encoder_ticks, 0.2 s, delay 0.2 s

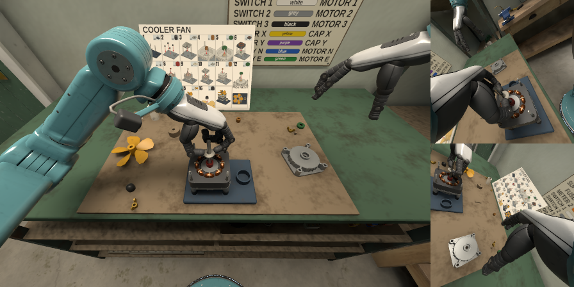R joints 148 70 -114 109 114 -66 -7, 498 -286 201, 0 0 -100, 71 71 0, 96, tips 15 -10 124, 24 104 125, 7 104 125. L joints 79 23 -47 117 85 -90 11, 414 13 126, -15 -4 -99, -26 97 0, 10, tips 18 -29 107, 18 -63 107, 6 -45 64. Torso joints 189. Base. Head 0 48. Camera 200 0 399, 67 0 -74, 0 -100 0
3738,2842,747,3287,3346,1301,1964,96,15,-10,124,24,104,125,7,104,125,2952,2314,1516,3380,3015,1020,2175,10,18,-29,107,18,-63,107,6,-45,64,189,0,0,2048,2048,2595

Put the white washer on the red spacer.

3738,2842,747,3287,3346,1301,1964,96,15,-11,124,24,104,125,7,104,125,2910,2327,1497,3393,2982,1045,2154,6,17,-31,105,19,-58,105,6,-45,64,189,0,0,2048,2048,2595
